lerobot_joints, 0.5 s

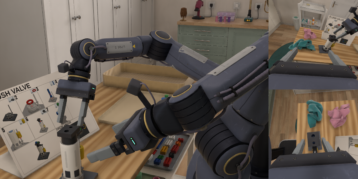R joints -6 67 62 63 131 -70 -35, 521 164 230, -2 50 -86, 100 5 0, 60. L joints 41 -37 -13 137 49 42 90, 296 357 302, 85 -5 -52, -1 -100 8, 110. Torso joints 505. Base. Camera -20 947 670, 36 -87 -35, -92 -38 -1
{"right_j1.pos": -6.2, "right_j2.pos": 66.7, "right_j3.pos": 61.6, "right_j4.pos": 62.6, "right_j5.pos": 130.9, "right_j6.pos": -70.2, "right_j7.pos": -35.2, "right_grip.pos": 54, "left_j1.pos": 41.0, "left_j2.pos": -36.6, "left_j3.pos": -12.6, "left_j4.pos": 137.4, "left_j5.pos": 49.1, "left_j6.pos": 42.3, "left_j7.pos": 90.1, "left_grip.pos": 100, "t1.pos": 504.6, "forward.pos": 0.0, "left.pos": 0.0, "turn_left.pos": 0.0}

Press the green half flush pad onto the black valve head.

{"right_j1.pos": 8.2, "right_j2.pos": 53.5, "right_j3.pos": 59.7, "right_j4.pos": 83.9, "right_j5.pos": 130.2, "right_j6.pos": -58.6, "right_j7.pos": -17.5, "right_grip.pos": 36, "left_j1.pos": 40.8, "left_j2.pos": -36.5, "left_j3.pos": -12.8, "left_j4.pos": 137.6, "left_j5.pos": 49.3, "left_j6.pos": 42.1, "left_j7.pos": 89.7, "left_grip.pos": 100, "t1.pos": 505.8, "forward.pos": -0.1, "left.pos": 0.0, "turn_left.pos": 0.0}
